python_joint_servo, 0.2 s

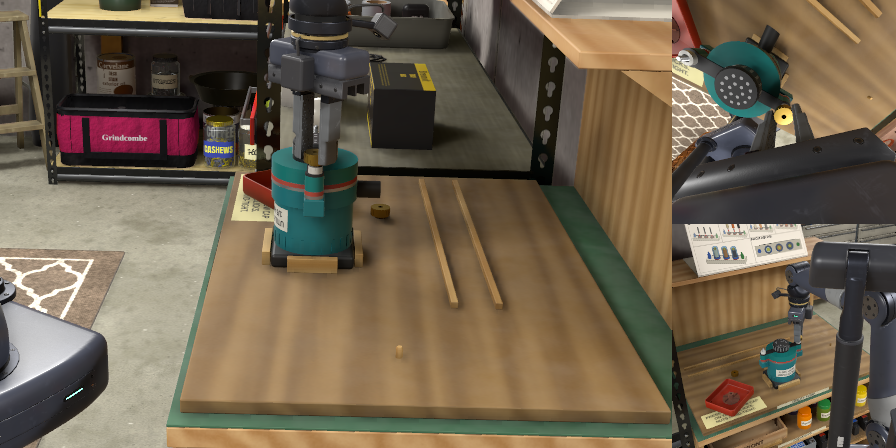R joints -40 20 72 0 89 138, 390 274 169, -1 0 -100, 99 -15 -1, 25. Torso joints 405. Camera 1040 -715 525, -50 79 -35, 84 54 3
arm.servo_j([-0.691, 0.343, 1.257, 0.001, 1.548, 2.409])
arm.gripper.move(0.025)
torso.move(0.405)

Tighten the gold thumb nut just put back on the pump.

arm.servo_j([-0.693, 0.338, 1.265, -0.003, 1.539, 2.856])
arm.gripper.move(0.035)
